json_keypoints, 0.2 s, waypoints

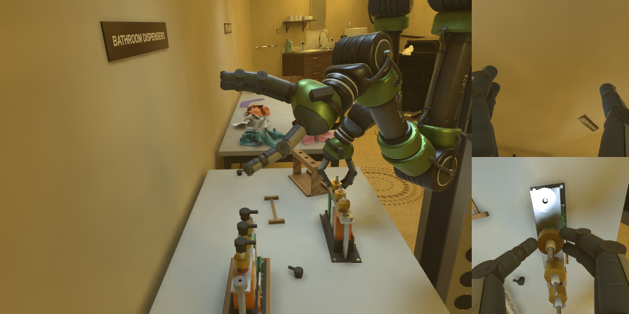R 265 -4 165, -1 0 -100, -100 3 1, 28, tips 0 -25 144, 12 19 145, -12 22 146. L 512 496 521, 96 28 -8, -25 64 -73, 126, tips 0 75 145, 12 -74 147, -12 -74 147. Base. Camera 466 965 653, 11 -92 -37, -99 -10 -7
{"right": {"points": [265.6, -4.1, 284.5, 289.0, -4.7, 164.3, 240.5, -3.4, 164.7], "thumb": [0.0, -24.7, 143.8], "index": [11.5, 19.5, 145.3], "middle": [-11.5, 22.3, 146.5]}, "left": {"points": [397.1, 461.7, 531.0, 493.4, 542.3, 468.0, 530.2, 448.8, 574.0], "thumb": [0.0, 75.2, 145.4], "index": [11.5, -74.1, 146.5], "middle": [-11.5, -74.1, 146.5]}, "base": [0.0, 0.0, 0.000]}

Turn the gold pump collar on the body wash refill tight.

{"right": {"points": [265.9, -2.3, 285.1, 289.1, 1.8, 165.1, 242.8, -6.8, 165.1], "thumb": [0.0, -22.5, 143.8], "index": [11.5, 18.8, 145.0], "middle": [-11.5, 22.5, 146.4]}, "left": {"points": [396.8, 461.3, 531.4, 493.0, 542.0, 468.3, 530.0, 448.3, 574.2]}, "base": [-0.2, 0.0, 0.000]}
